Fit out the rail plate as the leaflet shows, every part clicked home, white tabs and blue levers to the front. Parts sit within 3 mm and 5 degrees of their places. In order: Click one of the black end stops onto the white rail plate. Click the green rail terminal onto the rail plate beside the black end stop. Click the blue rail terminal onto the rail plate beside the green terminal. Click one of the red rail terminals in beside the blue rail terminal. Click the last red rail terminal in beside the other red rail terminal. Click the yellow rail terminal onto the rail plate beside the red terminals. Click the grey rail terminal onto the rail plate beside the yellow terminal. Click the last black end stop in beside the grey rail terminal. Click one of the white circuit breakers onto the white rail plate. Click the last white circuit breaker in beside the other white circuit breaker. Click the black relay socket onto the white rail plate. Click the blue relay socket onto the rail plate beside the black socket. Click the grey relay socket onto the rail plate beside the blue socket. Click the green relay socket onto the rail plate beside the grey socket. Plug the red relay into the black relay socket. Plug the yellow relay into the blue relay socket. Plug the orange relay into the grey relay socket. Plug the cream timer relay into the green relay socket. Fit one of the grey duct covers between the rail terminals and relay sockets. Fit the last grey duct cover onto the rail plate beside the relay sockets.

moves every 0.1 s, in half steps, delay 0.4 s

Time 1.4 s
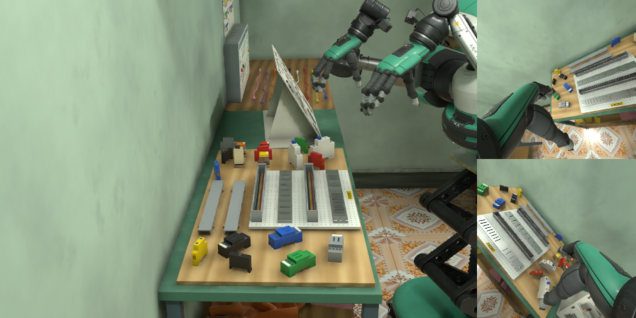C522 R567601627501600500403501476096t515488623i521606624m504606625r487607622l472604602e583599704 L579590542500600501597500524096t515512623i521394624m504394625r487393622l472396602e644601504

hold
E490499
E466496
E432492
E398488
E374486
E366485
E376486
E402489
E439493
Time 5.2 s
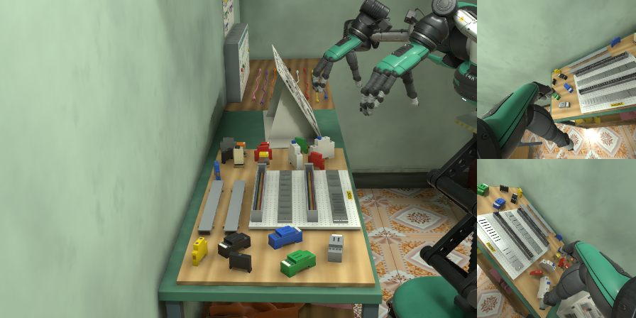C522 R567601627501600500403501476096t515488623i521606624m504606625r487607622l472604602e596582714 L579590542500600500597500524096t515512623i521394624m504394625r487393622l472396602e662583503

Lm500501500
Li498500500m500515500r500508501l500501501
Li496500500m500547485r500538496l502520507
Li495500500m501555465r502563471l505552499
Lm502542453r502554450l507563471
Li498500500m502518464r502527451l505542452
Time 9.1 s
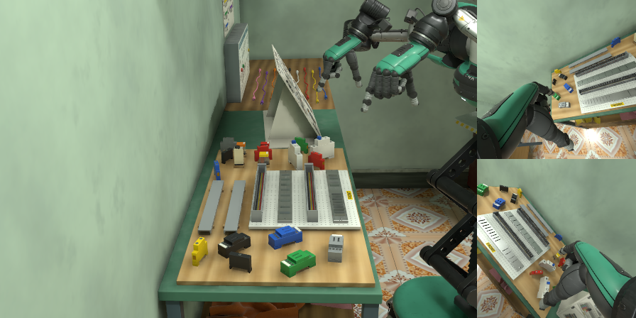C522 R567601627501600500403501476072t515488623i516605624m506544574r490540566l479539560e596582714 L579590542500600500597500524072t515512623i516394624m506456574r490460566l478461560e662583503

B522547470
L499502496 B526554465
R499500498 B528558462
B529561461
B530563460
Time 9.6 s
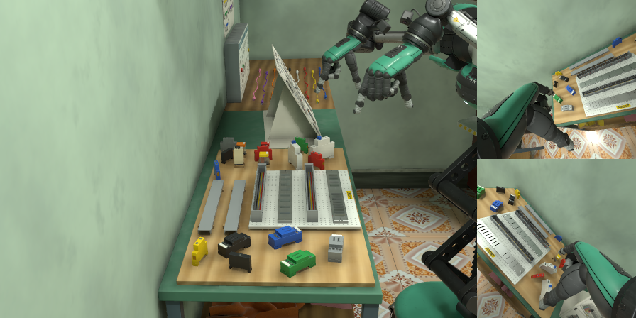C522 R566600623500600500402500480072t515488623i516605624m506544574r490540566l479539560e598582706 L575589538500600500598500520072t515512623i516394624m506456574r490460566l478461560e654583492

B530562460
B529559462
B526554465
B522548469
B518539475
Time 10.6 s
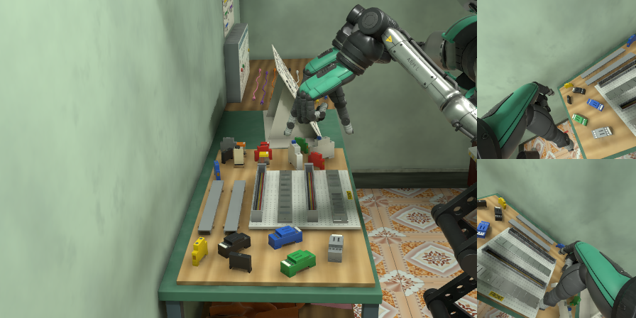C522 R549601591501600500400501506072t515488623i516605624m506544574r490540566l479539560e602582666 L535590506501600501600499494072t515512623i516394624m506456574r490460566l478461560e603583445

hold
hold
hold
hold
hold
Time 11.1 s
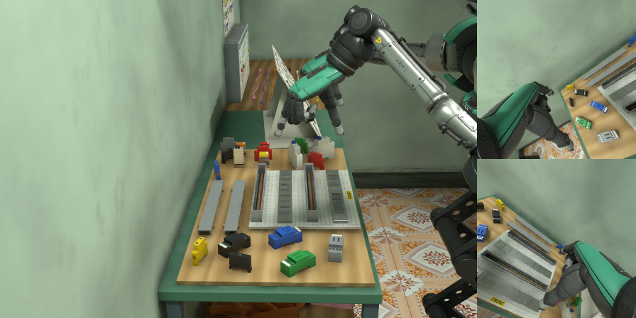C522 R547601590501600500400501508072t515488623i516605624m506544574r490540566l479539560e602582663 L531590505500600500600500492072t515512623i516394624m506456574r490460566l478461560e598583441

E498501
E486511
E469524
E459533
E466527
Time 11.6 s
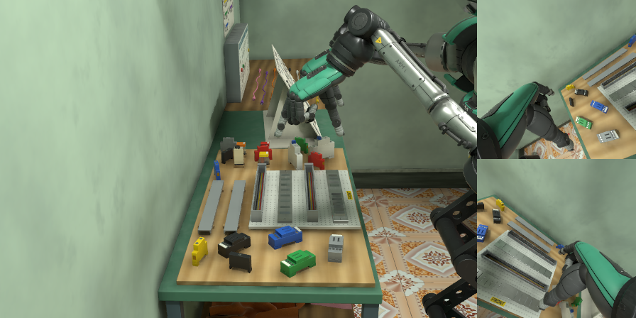C522 R547601590501600500400501508072t515488623i516605624m506544574r490540566l479539560e602582663 L531590505500600500600500492072t515512623i516394624m506456574r490460566l478461560e598583441

hold
hold
hold
hold
hold
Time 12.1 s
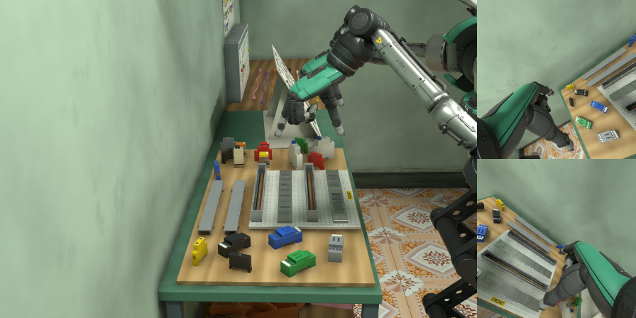C522 R547601590501600500400501508072t515488623i516605624m506544574r490540566l479539560e602582663 L531590505500600500600500492072t515512623i516394624m506456574r490460566l478461560e598583441

hold
R495500507500502500500t500502501i500498501
R486500515500504500500t500507501i500493501
R471500530500506500500t500512501i500489501
R457498544500510500500t500514501i500488501
R440498562500514500500i499487500
R426500574500518500500i499487500
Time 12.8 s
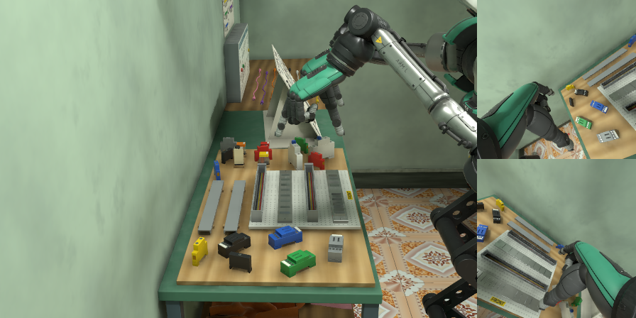C522 R547601590501600500400501508071t515488623i516605624m506544574r490540566l479539560e602582663 L531590505500600500600500492072t515512623i516394624m506456574r490460566l478461560e598583441

R414512587500522502500t500503498i500488500
R407526592500524502500t500508499i500488500
R404548597500524502500t500511500i500488500e500510498
R402568597500524502500t500511500i500488500e495514495
R402592597500524502500t500511500i500495500e490524488
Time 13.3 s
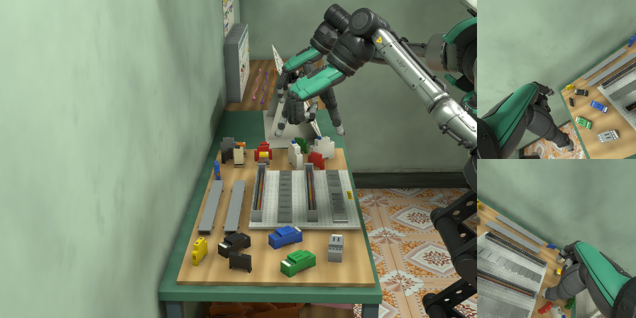C522 R534601603501600500402501518046t515504625i515586625m506544574r490540566l479539560e604582664 L531590505500600500600500492072t515512623i516394624m506456574r490460566l478461560e598583441

R403610595500522502500t500510500i500495500e482534477
R409616590501522504500t500510500i500497500e476534470
R417616582503520504500t500502500i500494499e471532461
R433602567503518504500t501513497i502483496m500500498r500501498l500501498
R446582552503514504500t500503500i500499500m500500501r500501500l500501500
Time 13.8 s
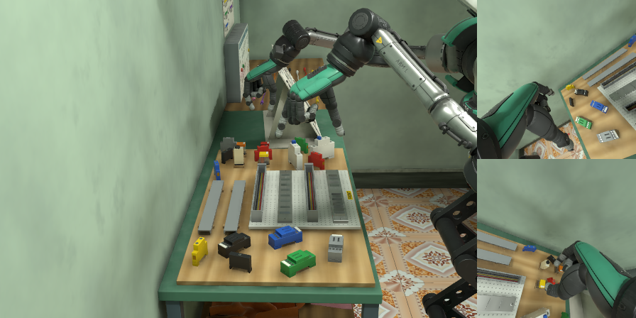C522 R512612625501600499407501537026t515515624i515570626m506544574r490540566l479539560e602586663 L531590505500600500600500492072t515512623i516394624m506456574r490460566l478461560e598583441

R464556535501508504500t500510498i501494498m500500499r500500499l500500499
R477534520500506502500t499497501i499509502m500500501r500500501l500500501
R489514508
hold
hold
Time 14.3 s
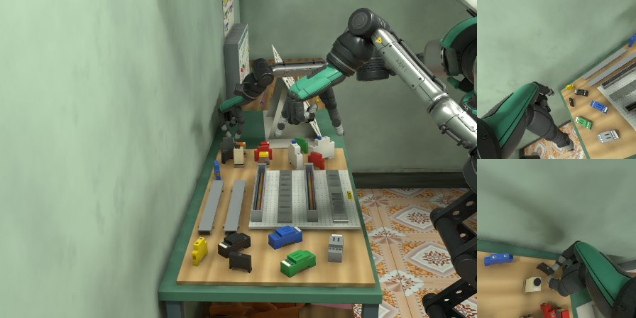C522 R490642647501600500415501553005t516531623i516557623m506544573r490540565l479539559e595593653 L531590505500600500600500492072t515512623i516394624m506456574r490460566l478461560e598583441

R500500500
hold
hold
hold
hold
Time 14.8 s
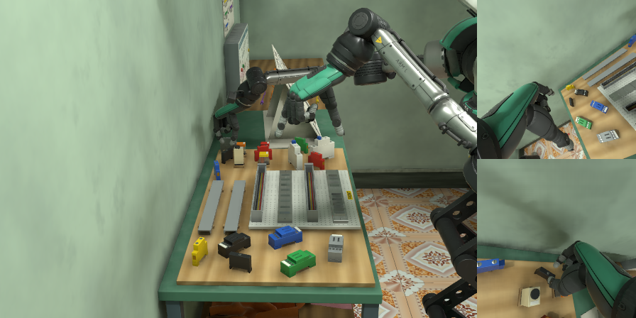C522 R487646650500600500417500555011t515528624i515565625m506544574r490540566l478539560e592594649 L531590505500600500600500492072t515512623i516394624m506456574r490460566l478461560e598583441

R500514498500498500500
R499528496500496500500
R500534498
R500528500t500503500i500497500
R502520500t500505500i500495500
R502510500i500495500
R500502500t500504500i500495500
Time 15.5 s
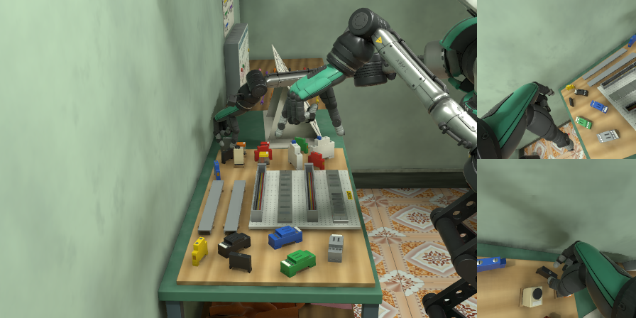C522 R487648650500600500416500555012t515528624i515565625m506544574r490540566l478539560e592595648 L531590505500600500600500492072t515512623i516394624m506456574r490460566l478461560e598583441

Rt500504500i500495500
Ri501495500
Rt500499500i500498500
Rt501507498i502491497m500500499r500500499l500500499
Rt502515494i503484493m500500497r500500497l501500497
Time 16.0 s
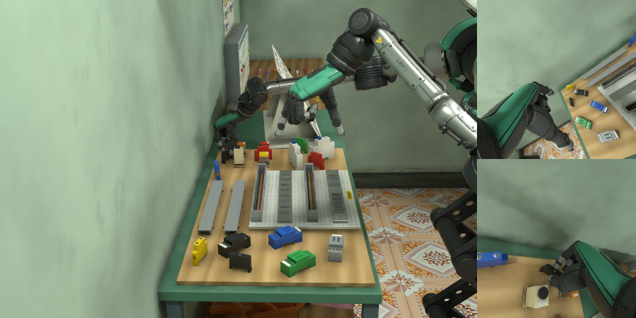C522 R487654650500600500416500554004t515533624i516560626m506544574r490540566l478539560e592597648 L531590505500600500600500492072t515512623i516394624m506456574r490460566l478461560e598583441

Rt503522492i504480491
Rm500500497r500500497
R500496500i501481491m500500497r500500497l501500497
R500482500i495481491m500500497
R502464498t508516494i494480491m500500497r500500497
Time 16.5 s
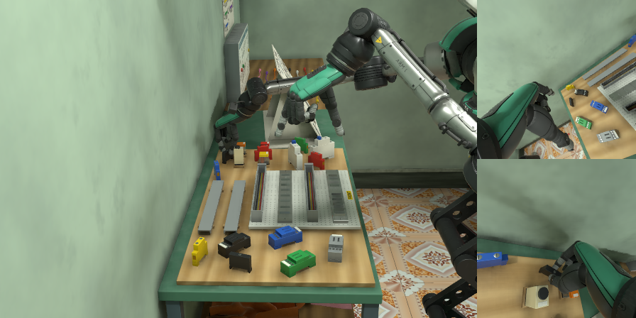C522 R487654650500600500416500554001t515534624i517556625m506544573r490540565l478539559e592597647 L531590505500600500600500492072t515512623i516394624m506456574r490460566l478461560e598583441

R505434493500496502500t511516494i495480490m500500497r500500497l500500498
R512414486500492500500t513517494i500479491m500500497l500500498e511468526
R520418474500484500500i504481492m500500497r500501497l500500498e516470532
R529440458500476498500t505520492m500500497l500501498
R540468442500466498500t500520492
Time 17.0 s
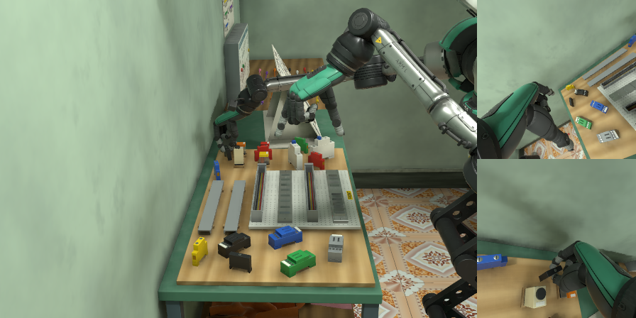C522 R487650649500600500416500554000t510538623i520556626m506544568r490540561l479539555e592596648 L531590505500600500600500492072t515512623i516394624m506456574r490460566l478461560e598583441

R550488426500458500500i498479490m500501498r499501499
R561500410500448500500t502519492i497478489l500501499
R571500396500440498500
R579500384500432498500t508519493i499479490r500502499l500501499e532502529
R583502377500428498500i502481492e524500522
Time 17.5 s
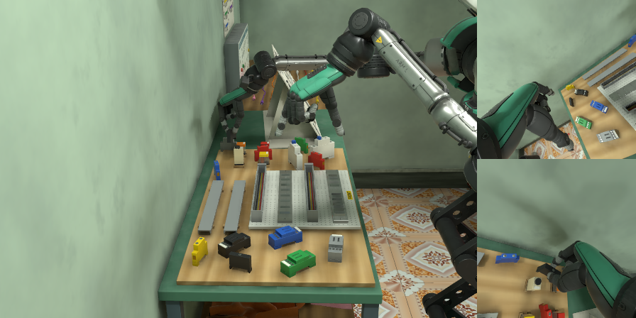C522 R492633641500600500408500539000t518536624i523556626m506544564r490541557l479540552e597591656 L531590505500600500600500492072t515512623i516394624m506456574r490460566l478461560e598583441

R583502375500428498500
R585502375500428498500t502521492i503482492
R585500375498426498500t500520492i501480491
R585502373498426498500
R585502373498426498500
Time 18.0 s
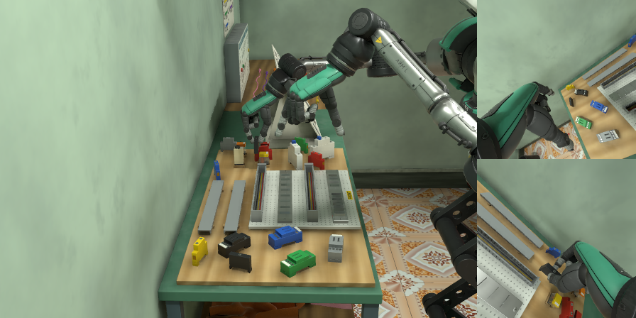C522 R510633614499600501401499486001t519535624i516556625m506545563r490543556l478542551e606593664 L531590505500600500600500492072t515512623i516394624m506456574r490460566l478461560e598583441

R583502373500428498500e468508467
R579502378500430498500i498478490e462506460
R575500387500434498500
R567504400500444498500
R558512414498452498500t505519492i503480491
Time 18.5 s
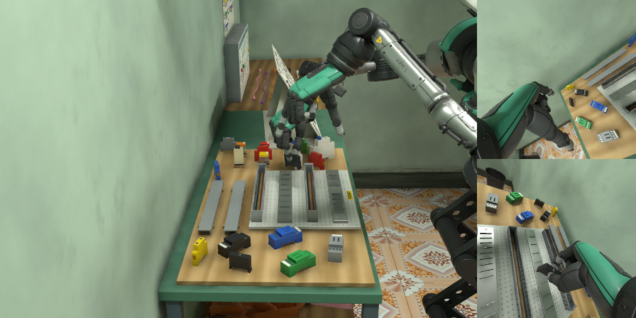C522 R532633582499600501429500430000t518536624i522556626m506545563r490543556l478542551e605596662 L531590505500600500600500492072t515512623i516394624m506456574r490460566l478461560e598583441

R545536433498460498500
R535558449500470498500
R524558465500480500500t501519493
R515542479498488500500
R506524491
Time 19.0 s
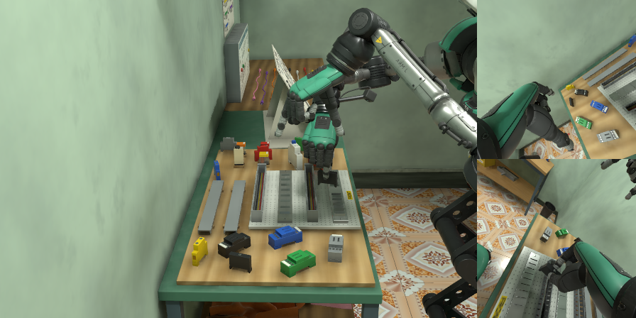C522 R550635555500600501475500403000t518536624i516556626m506545563r490543556l478542551e595598651 L531590505500600500600500492072t515512623i516394624m506456574r490460566l478461560e598583441

R503510495500498500500t499519493
R500502498
R500500500
hold
hold
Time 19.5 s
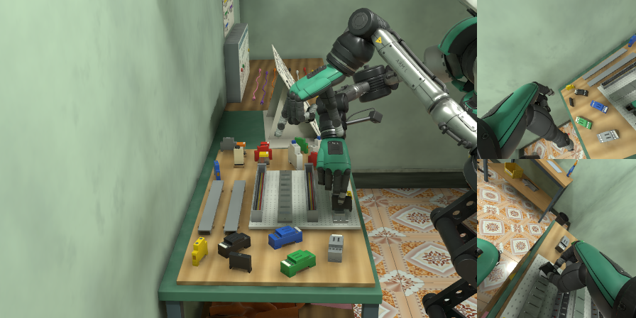C522 R556646546500600500492500400000t520535624i516556625m506545563r490543556l478542551e594604645 L531590505500600500600500492072t515512623i516394624m506456574r490460566l478461560e598583441

hold
hold
Rt499520492
hold
hold
R498498500496488503500
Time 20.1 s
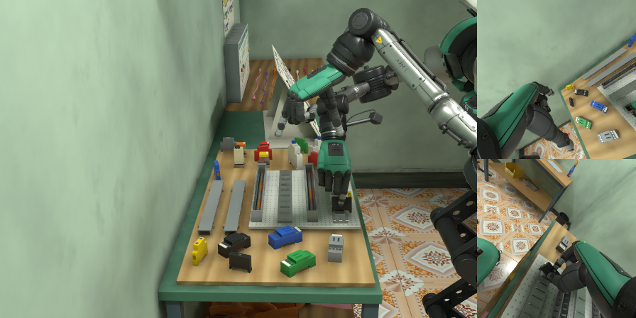C522 R556647546500600500493500400000t519535624i516556625m506545563r490543556l478542551e594605645 L531590505500600500600500492072t515512623i516394624m506456574r490460566l478461560e598583441

R498498500495476507500
R498500500495468507500
R498500502495470507500
R498500500497482505500
Rt500519493
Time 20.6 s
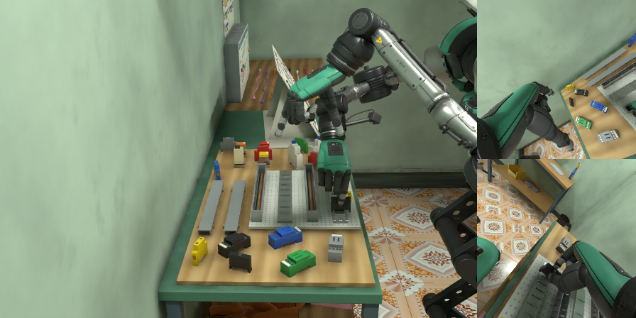C522 R556647546499600499498499400000t517536624i516556625m506545563r490543556l478542551e594605645 L531590505500600500600500492072t515512623i516394624m506456574r490460566l478461560e598583441

hold
R500498500500500500500
hold
hold
hold
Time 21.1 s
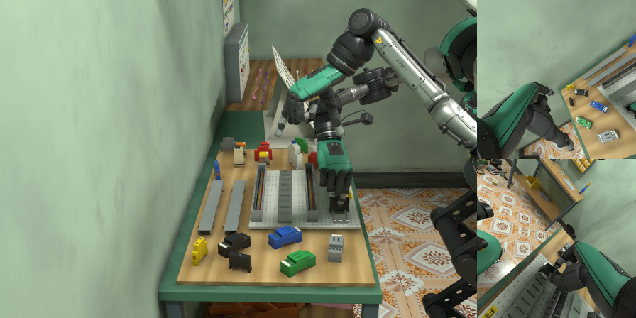C522 R555647546495600496515496401000t516536624i516556625m506545563r490543556l478542551e593606643 L531590505500600500600500492072t515512623i516394624m506456574r490460566l478461560e598583441

R502500502498514498500e504494511
R502500502498526498500
R503500504497534496500
R502498502497532496500
R502500500498520498500
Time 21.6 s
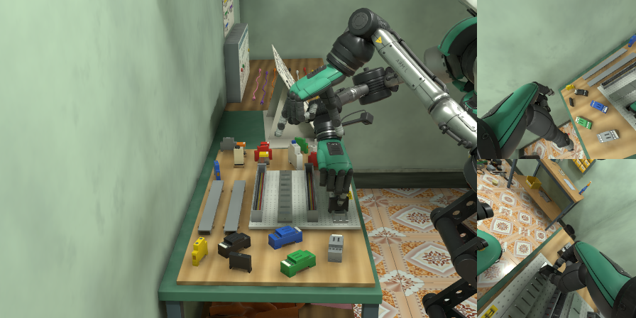C522 R555647546495600495514496401000t515535624i516556625m506545563r490543556l478542551e593606643 L531590505500600500600500492072t515512623i516394624m506456574r490460566l478461560e598583441

R502500500498508500500
R500500500
Rt504519493
hold
hold
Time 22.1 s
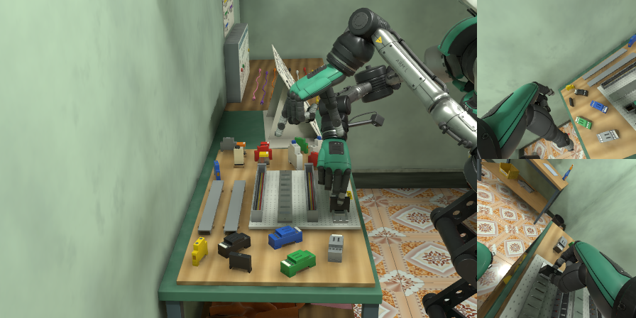C522 R556647546496600494491494401000t514535624i516556625m506545563r490543556l478542551e596605647 L531590505500600500600500492072t515512623i516394624m506456574r490460566l478461560e598583441

hold
R500502500502506498500
R500506500504510497500
R500510500
R502510500
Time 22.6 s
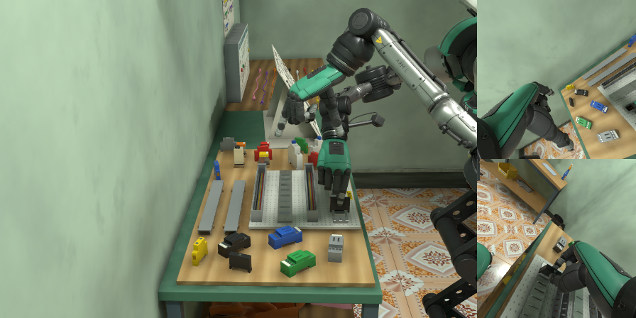C522 R555647546496600494490494401000t515535624i516556625m506545563r490543556l478542551e596605648 L531590505500600500600500492072t515512623i516394624m506456574r490460566l478461560e598583441

R500508500
R500506500
R500506500
hold
R500502500
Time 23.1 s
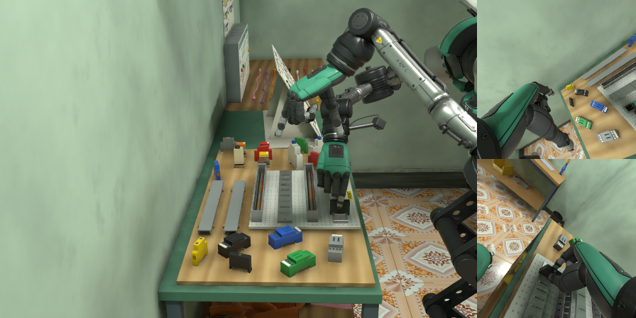C522 R555649546497600496486495401000t515535624i516556625m506545563r490543556l478542551e596606647 L531590505500600500600500492072t515512623i516394624m506456574r490460566l478461560e598583441

hold
hold
hold
R502504500
R502506502
R500508502
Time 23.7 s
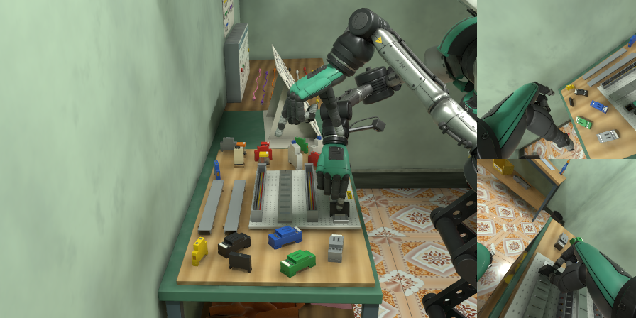C522 R555650546497600496486495401000t515535624i516556625m506545563r490543556l478542551e596606647 L531590505500600500600500492072t515512623i516394624m506456574r490460566l478461560e598583441

R500510500
hold
hold
R500504502t502515495i502485494
R500500502t501505498i501495498
Rt500499500i501500500
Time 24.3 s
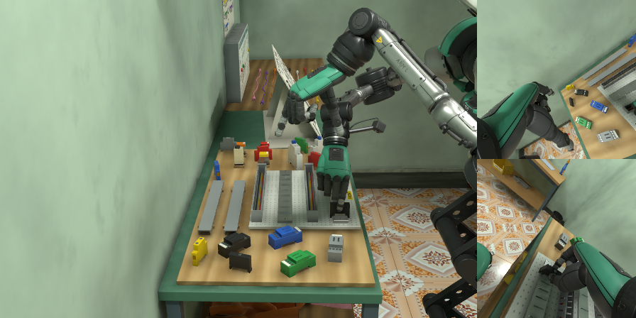C522 R555651546496600496486495401000t515535624i516556625m506545563r490543556l478542551e596607647 L532590505500600500600500492072t515512623i516394624m506456574r490460566l478461560e598583441

R500498502t500498500i500501500
R499484508500504502500t500498500i500501500
R499464516500508502500t501500500i499499500
R497440531500516502500t500497500i499501499
R496426547502524502500t500491500i500507498m500500502r500499502l500499501
R494440566503534504500t500485500i500515499m500499507r500498506l501498505
R493464583503544504500t500482500i500519500m500499505r500498504l500498504e544470561
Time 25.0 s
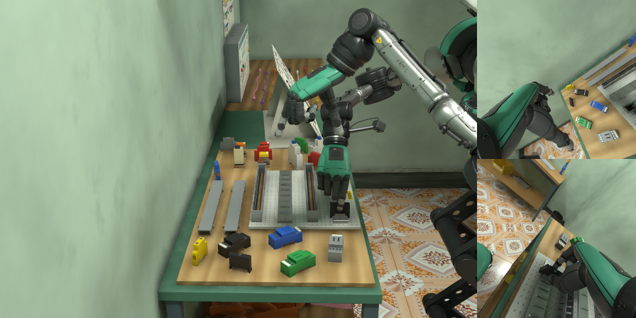C522 R555650547496600496485495401004t515533624i516560626m506545563r490543556l478542551e597606648 L531590505500600500600500492072t515512623i516394624m506456574r490460566l478461560e598583441

R490484601503554504500t500481501i500518501m500499508r500497504l501499506e559472569
R489492616503560504500i500513500m500500506r500498504
R486500626505566503500t500493500l501500504
R486500635507570503500
R486500637507572503500r500500502
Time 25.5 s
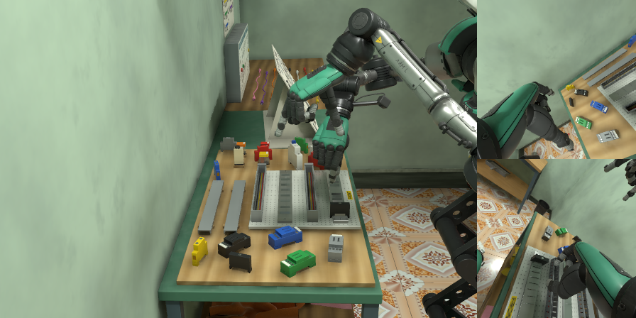C522 R554636558493600498465496406020t515522624i516570625m506544567r490541559l478540553e603599659 L531590505500600500600500492072t515512623i516394624m506456574r490460566l478461560e598583441

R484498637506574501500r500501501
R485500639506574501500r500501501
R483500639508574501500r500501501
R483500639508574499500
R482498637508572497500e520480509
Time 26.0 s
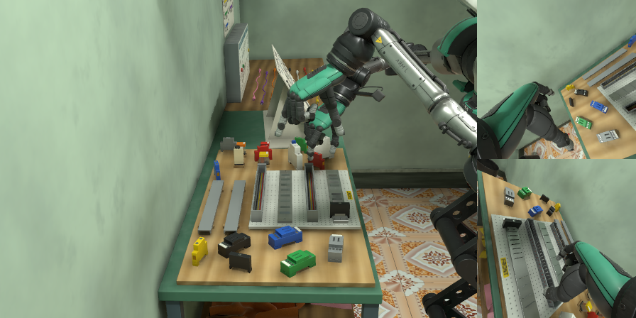C522 R551635590491599506420497440043t515507624i515586625m506544574r490539564l479539559e622593675 L531590505500600500600500492072t515512623i516394624m506456574r490460566l478461560e598583441

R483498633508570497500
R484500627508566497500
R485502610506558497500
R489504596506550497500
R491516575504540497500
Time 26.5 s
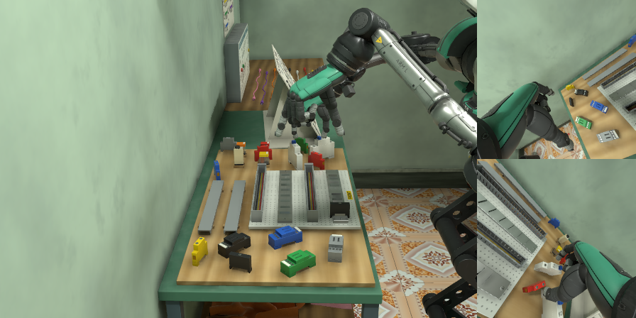C522 R547635630500599515400498508043t515507624i515586625m506544574r490540566l479539559e634587680 L531590505500600500600500492072t515512623i516394624m506456574r490460566l478461560e598583441

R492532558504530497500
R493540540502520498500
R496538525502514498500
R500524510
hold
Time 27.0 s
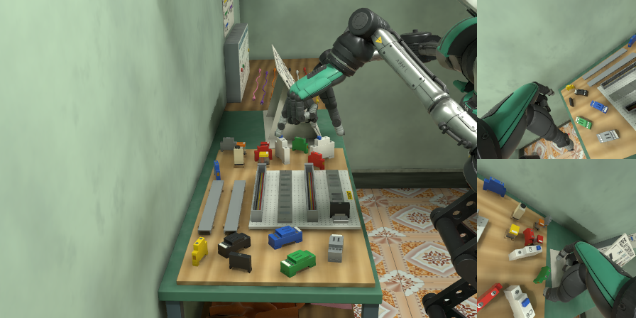C522 R544636657510598517416499554043t515507624i515586625m506544574r490540566l479539559e634587680 L531590505500600500600500492072t515512623i516394624m506456574r490460566l478461560e598583441

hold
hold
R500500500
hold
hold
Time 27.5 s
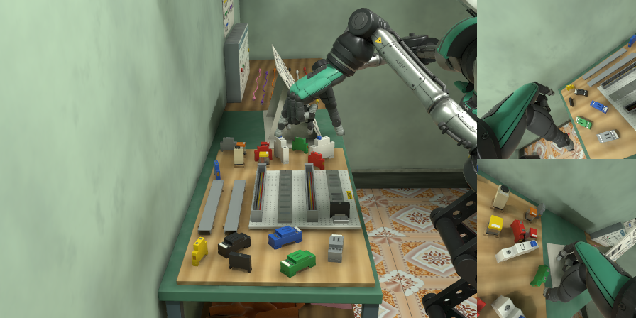C522 R543643663513598517422500563043t515507624i515586625m506544574r490540566l479539559e633589679 L531590505500600500600500492072t515512623i516394624m506456574r490460566l478461560e598583441

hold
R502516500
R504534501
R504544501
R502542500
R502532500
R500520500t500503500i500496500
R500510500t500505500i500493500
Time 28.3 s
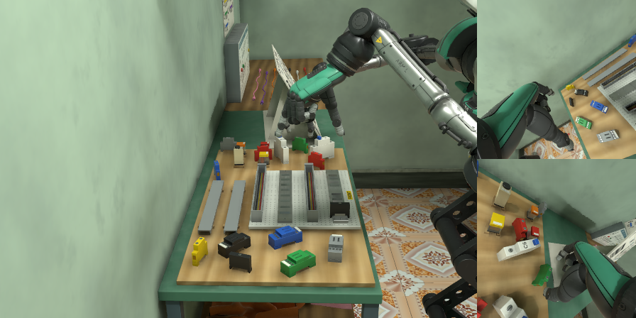C522 R543645663513598517422500563043t515507624i515586625m506544574r490540566l479539559e633590679 L531590505500600500600500492072t515512623i516394624m506456574r490460566l478461560e598583441

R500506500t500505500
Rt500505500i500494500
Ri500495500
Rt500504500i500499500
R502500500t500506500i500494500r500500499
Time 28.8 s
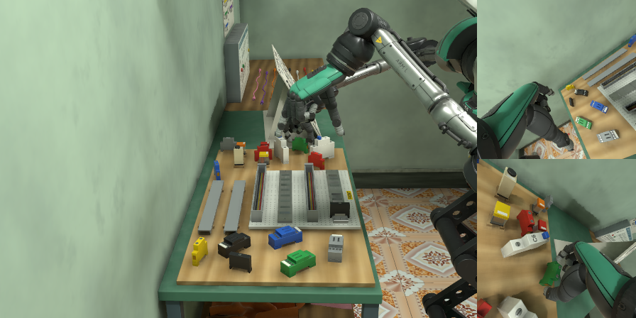C522 R544654663513598517422500563039t515509624i516583625m506544574r490540566l479539559e632592678 L531590505500600500600500492072t515512623i516394624m506456574r490460566l478461560e598583441

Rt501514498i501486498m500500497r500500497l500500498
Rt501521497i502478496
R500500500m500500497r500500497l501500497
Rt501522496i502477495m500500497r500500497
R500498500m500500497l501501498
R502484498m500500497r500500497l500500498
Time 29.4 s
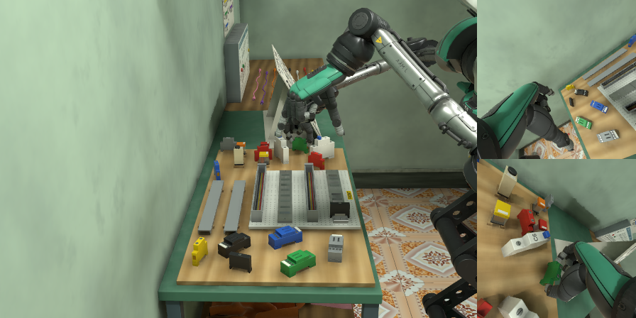C522 R544654663513598517422500563032t515514624i515578625m506544573r490540565l479539559e633592678 L531590505500600500600500492072t515512623i516394624m506456574r490460566l478461560e598583441

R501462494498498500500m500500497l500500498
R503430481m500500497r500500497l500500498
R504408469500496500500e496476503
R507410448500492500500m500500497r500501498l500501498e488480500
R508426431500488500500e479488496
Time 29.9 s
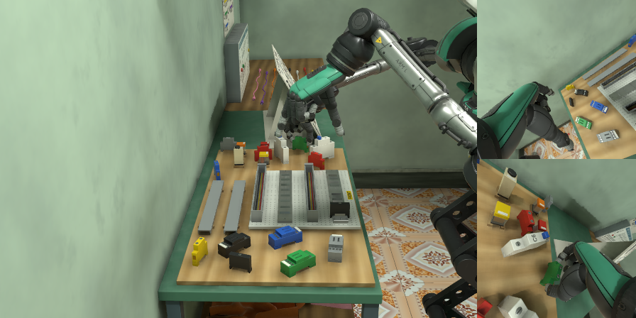C522 R544652663513598517422500563031t515514624i515577625m506544568r490540560l479540555e633592679 L531590505500600500600500492072t515512623i516394624m506456574r490460566l478461560e598583441

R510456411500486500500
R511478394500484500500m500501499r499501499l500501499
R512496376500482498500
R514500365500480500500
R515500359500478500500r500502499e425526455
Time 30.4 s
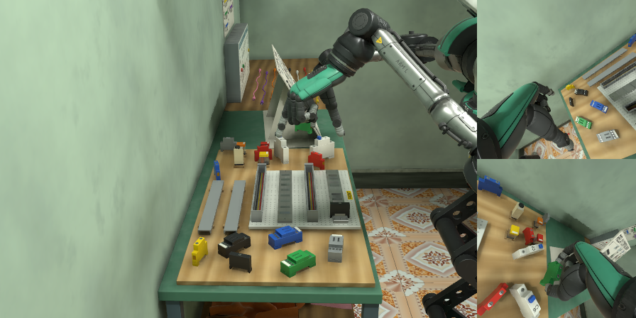C522 R545633651511598517418499557031t515514624i514577625m507544563r491541557l479541552e631588679 L531590505500600500600500492072t515512623i516394624m506456574r490460566l478461560e598583441

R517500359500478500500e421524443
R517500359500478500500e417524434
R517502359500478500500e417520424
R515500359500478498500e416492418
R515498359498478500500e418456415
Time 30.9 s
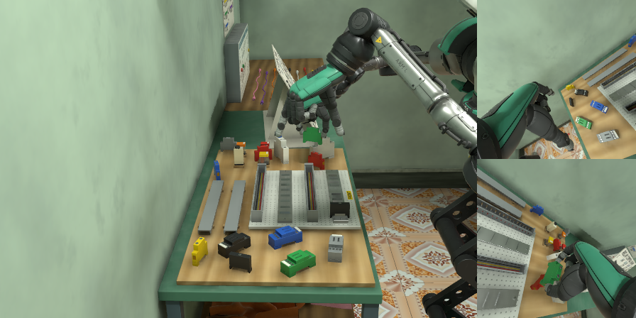C522 R549631617508598519409499542032t515514624i514577625m506545563r490542556l478542551e616593671 L531590505500600500600500492072t515512623i516394624m506456574r490460566l478461560e598583441

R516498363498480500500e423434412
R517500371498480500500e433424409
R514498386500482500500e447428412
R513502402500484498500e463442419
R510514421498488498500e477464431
